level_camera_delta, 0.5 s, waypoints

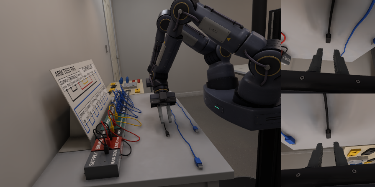R 65 315 1296, -3 75 66, -100 0 -4, 23. L 76 311 720, 1 74 -67, 100 0 1, 23. Base. Camera 371, -3 25 97, 99 10 0

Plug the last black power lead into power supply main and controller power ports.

R500509499500500501500 L500509499500500500500 B500500500
